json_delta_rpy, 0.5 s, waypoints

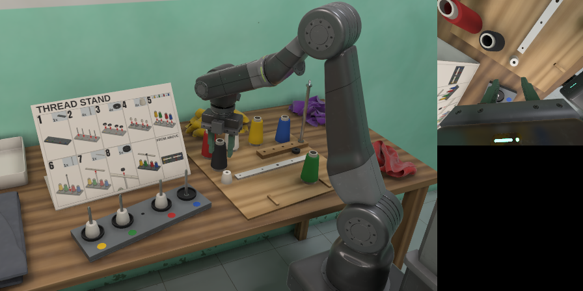R 504 170 131, 0 1 -100, -72 -70 0, 48. Base. Camera -488 649 777, 78 -37 -50, -41 -91 3

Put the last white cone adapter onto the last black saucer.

{"arm": {"position": {"x": 7.4, "y": -28.2, "z": -64.2}, "rotation": {"roll": -0.2, "pitch": 0.2, "yaw": -4.1}}}
